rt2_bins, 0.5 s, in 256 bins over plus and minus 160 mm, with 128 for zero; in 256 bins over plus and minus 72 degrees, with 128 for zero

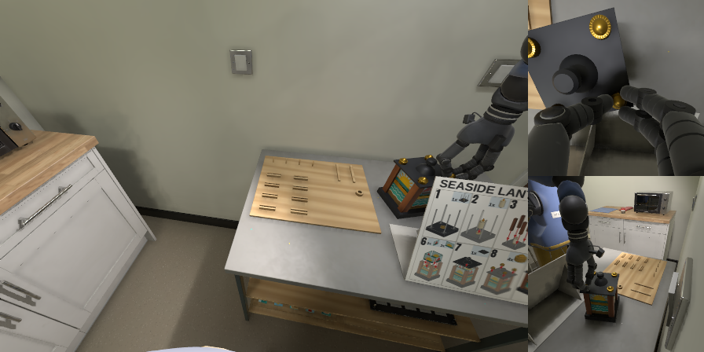R 766 -379 190, 0 0 -100, 17 -98 0, 8, tips 0 -15 175, 15 15 178, -15 15 177. Base. Camera 134 22 611, 70 24 -68, 32 -95 0

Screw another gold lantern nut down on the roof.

0 130 127 128 129 128 34 255 128 125 130 128 130 129 128 130 129 128 128 128
